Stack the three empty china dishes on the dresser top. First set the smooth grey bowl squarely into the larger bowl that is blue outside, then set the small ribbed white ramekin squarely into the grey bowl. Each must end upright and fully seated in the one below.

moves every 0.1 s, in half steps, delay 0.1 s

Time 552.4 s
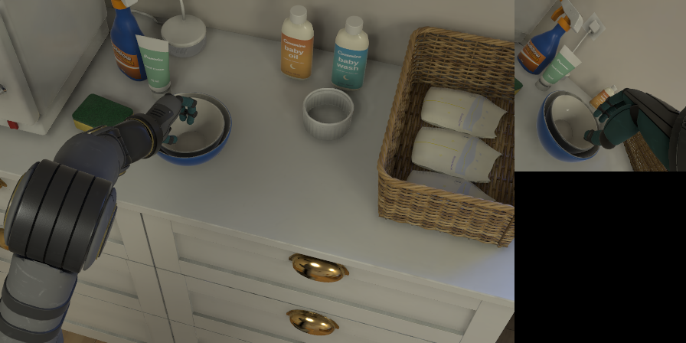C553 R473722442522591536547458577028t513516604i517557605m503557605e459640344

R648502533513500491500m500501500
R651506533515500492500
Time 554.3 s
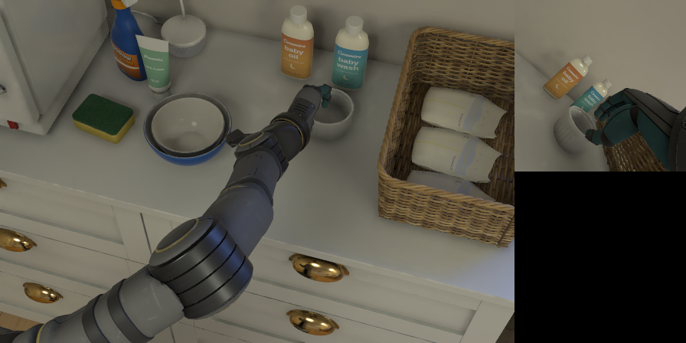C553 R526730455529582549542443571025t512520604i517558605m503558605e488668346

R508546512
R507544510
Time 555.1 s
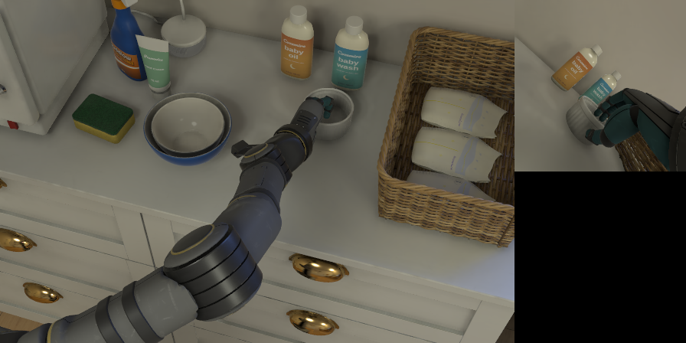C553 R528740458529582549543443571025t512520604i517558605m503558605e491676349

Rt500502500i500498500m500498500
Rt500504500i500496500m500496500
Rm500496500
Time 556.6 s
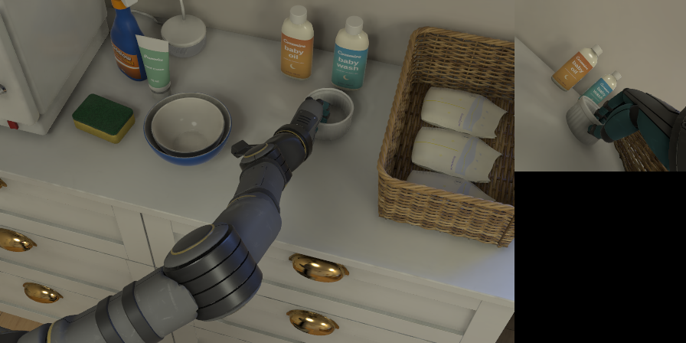C553 R528740458529582549542443571005t513528604i517545606m503546605e491676350

Rt501511496i500494497m500496498
R500496500t501510497m501495499
R500484500m501495498
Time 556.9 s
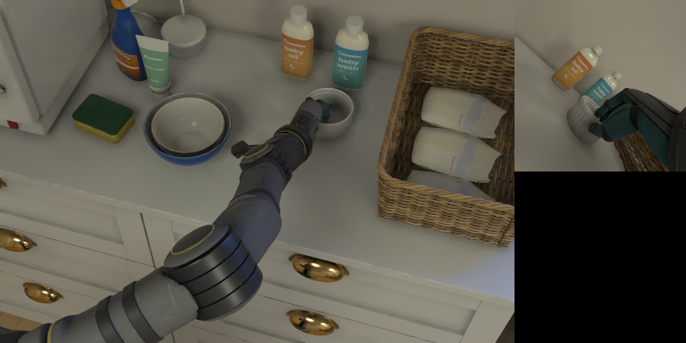C553 R528740458529582548543443571002t513531604i518545605m503545605e491676350

R499468499
R489448497m500496498
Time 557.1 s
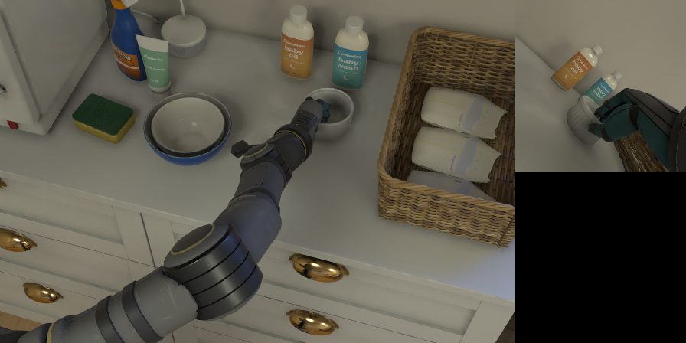C553 R528740458529582548543443571002t513530604i518545605m504545606e491675350

R476432495
R455416489501500499500t501511496i499493497e470428481
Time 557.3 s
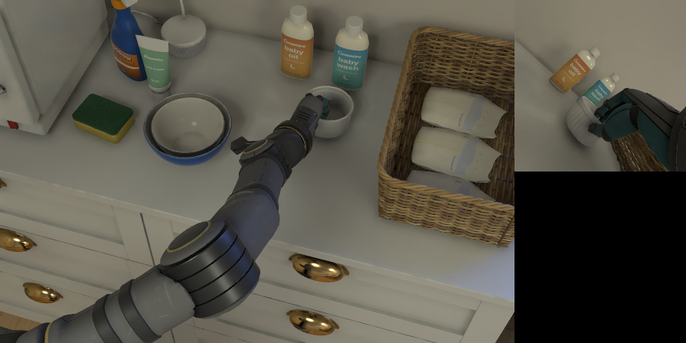C553 R527737458529583548543444571002t513530604i518545605m504545605e490673349

R434412484t501513495i499491496m500495497
R412418480t501515495m500494497
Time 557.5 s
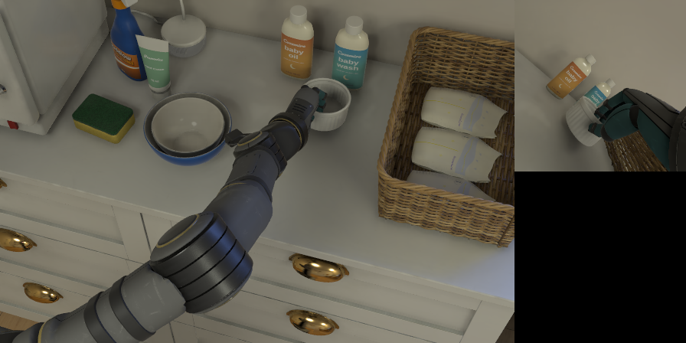C553 R526732457529582548542443571002t513530604i518545605m504545605e488668348

R394432475t501514495i499490496
R381454473
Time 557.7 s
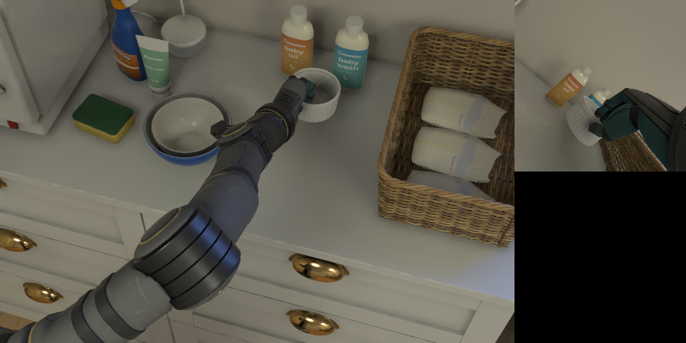C553 R519724455530582549542443570001t513531604i518545605m503545605e484661346

R373476469e447442486
R370490469
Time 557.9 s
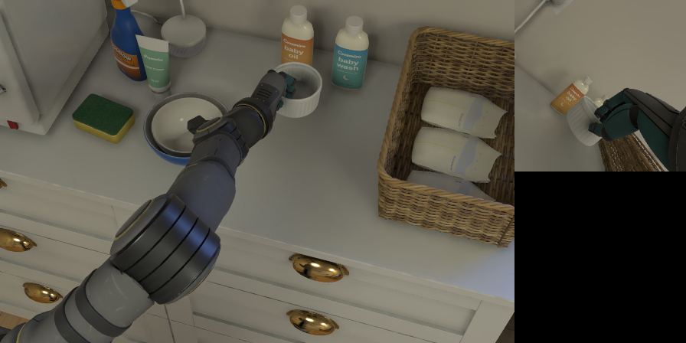C553 R512720454530582549542443570001t513531604i518545605m503545605e479654345

R367500469
R367504469
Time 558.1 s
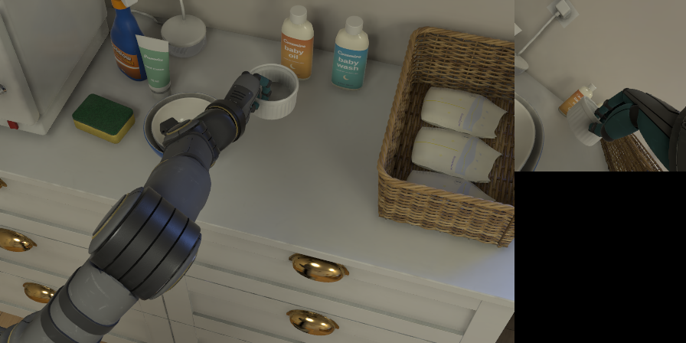C553 R500718451530582549542443570001t513531604i518545605m503545605e475650343

R371506471501500499500
R384510473e467480511
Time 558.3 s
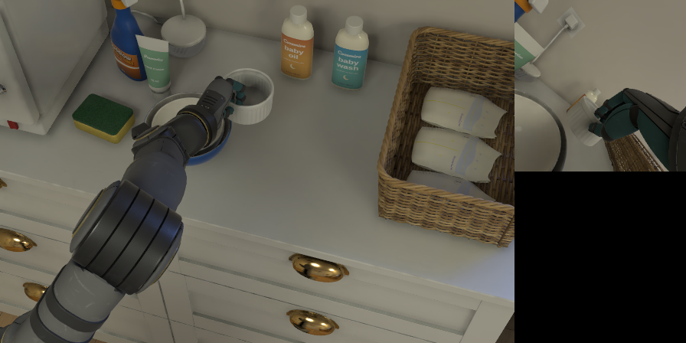C553 R489718448530582549542443570001t513531604i518545605m503544605e471647344

R398512476e477488513
R420512480
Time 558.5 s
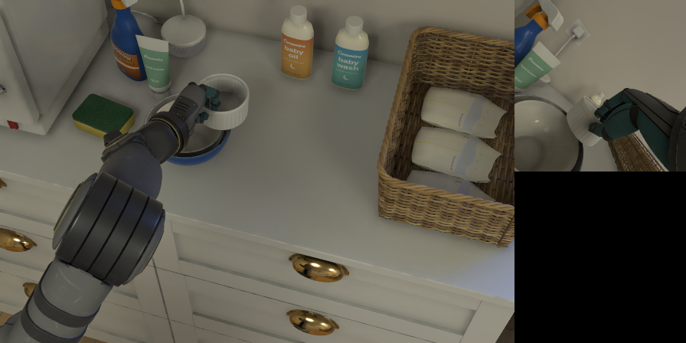C553 R479719446530582549542442570001t513531604i518545605m503544605e468645344

R438510485
R462506491
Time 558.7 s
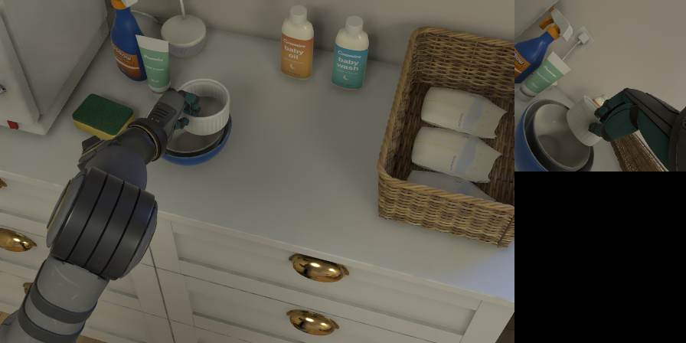C553 R474720445530582550542442570001t513531604i518545605m503544605e467644345

hold
hold
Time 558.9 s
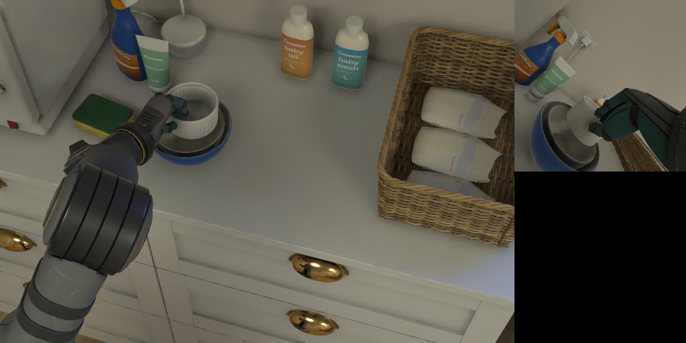C553 R468721443530582549542442570001t513531604i518545605m503544605e466644346

hold
hold
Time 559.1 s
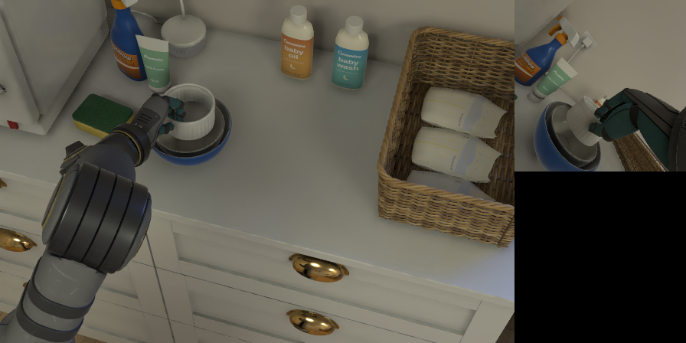C553 R468721443530582549542442570001t513531604i518545605m503544605e465644347

R499516501494502500500
R497534500492504500500
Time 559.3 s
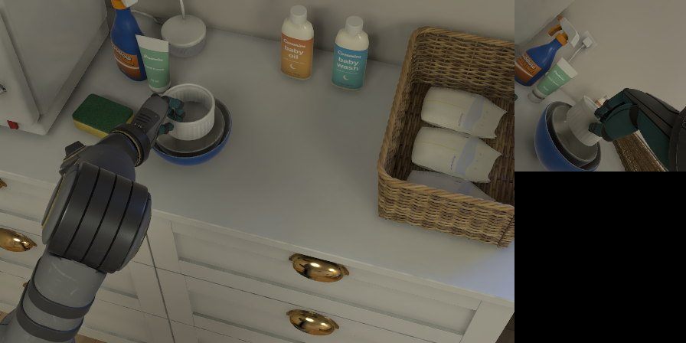C553 R467721443530582549542442570001t513531604i518545605m503544605e465644347

R496548501490504498500
R499550501492504500500
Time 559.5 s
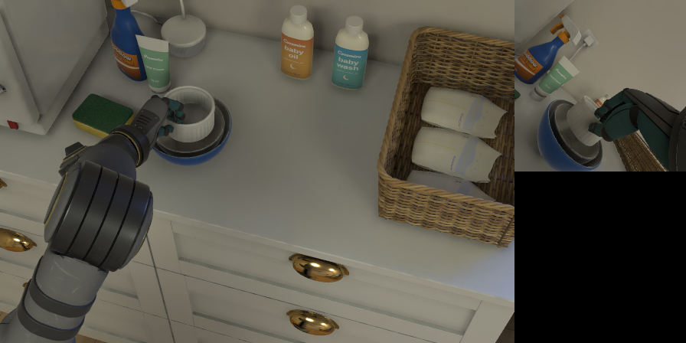C553 R467723443530583547543444571001t513531604i518545605m503544605e466645348

R500544503493502501500
R501536501491502502500
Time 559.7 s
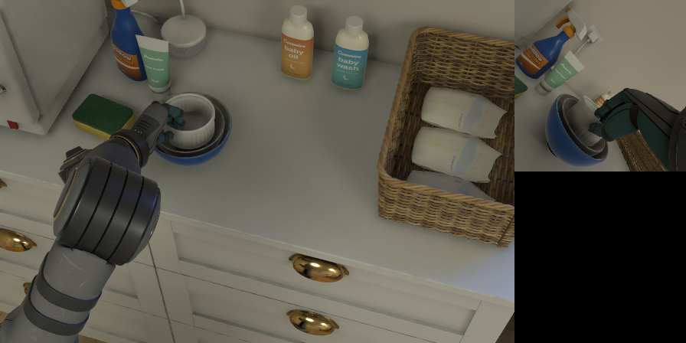C553 R467727443531584545543445572001t513531604i518545605m503544605e467647351

R503526503485500508500
R503516503477500513500e502498496
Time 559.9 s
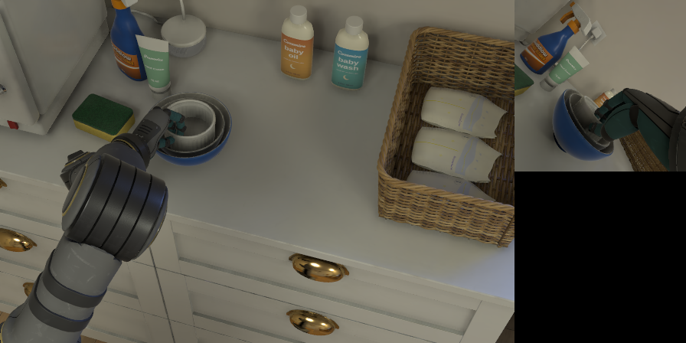C553 R467730443531584544544447572001t513531604i518545605m503544605e468649353

R503512503471500518500
R503510503465500521500
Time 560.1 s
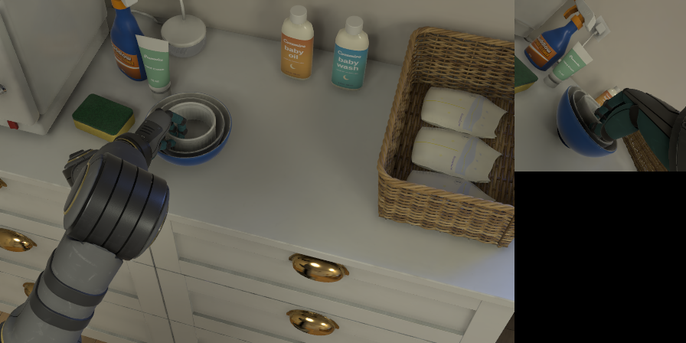C553 R467732443530587540545450574001t513531604i518544605m503544605e468649353

R503510503465500524500
R503508503466500522500
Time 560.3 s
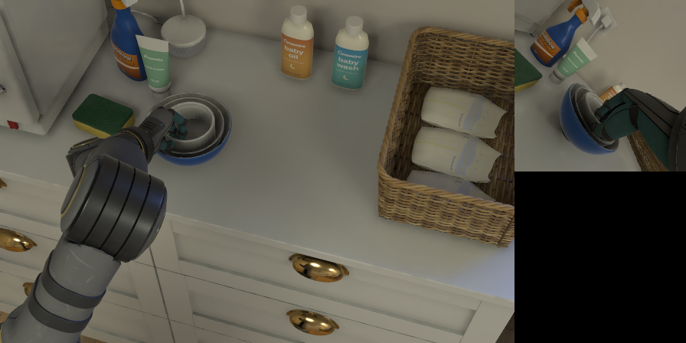C553 R467733443524592530547461579000t513531604i518544605m503544605e468648352

R503506503477500516500
hold
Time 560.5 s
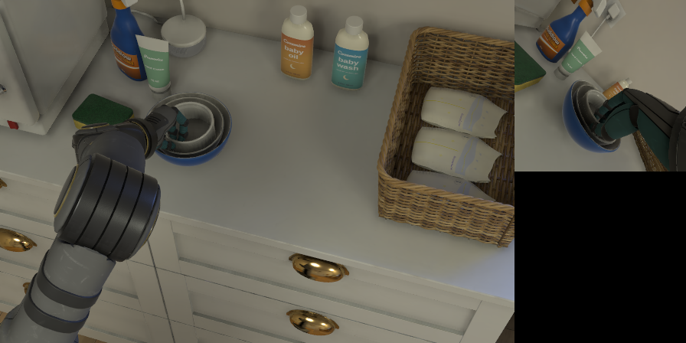C553 R467734443519596521550472582000t512531604i518543604m503544605e467647352

hold
hold
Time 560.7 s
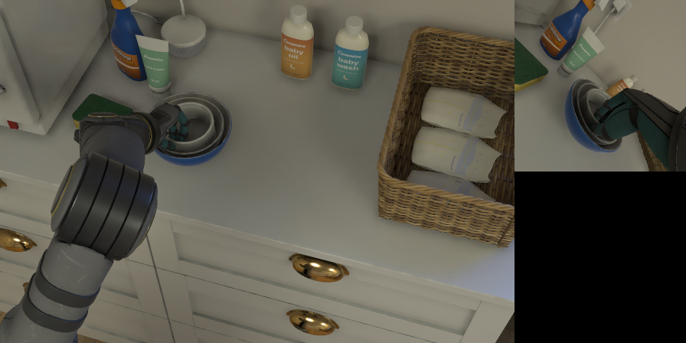C553 R467734443516597517550477583000t512531604i518543604m503544605e466647352

R500502500
hold
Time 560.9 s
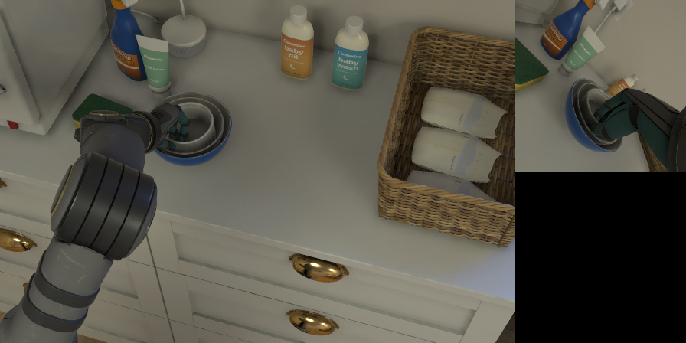C553 R467734443515598516550479584000t512531604i518543604m503544605e466647352

hold
hold
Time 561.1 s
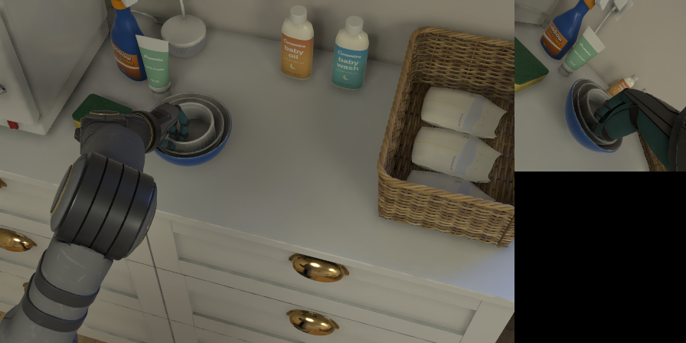C553 R467734443515598515550479584000t512531604i518543604m503544605e466647352

R500500500501500510500
R501498499500500521500
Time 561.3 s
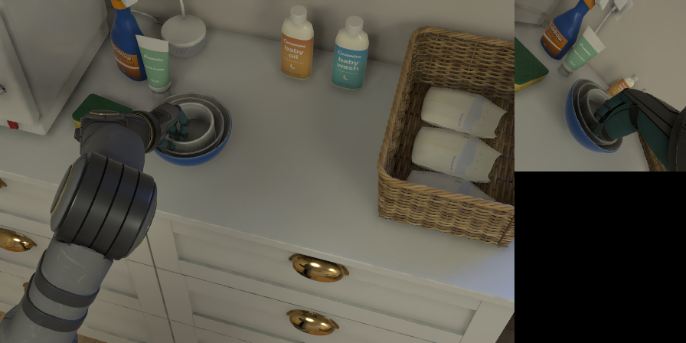C553 R467734443515598515550479584000t512531604i518543604m503543605e466647352

R501498499501500528500
R503496500501500531500
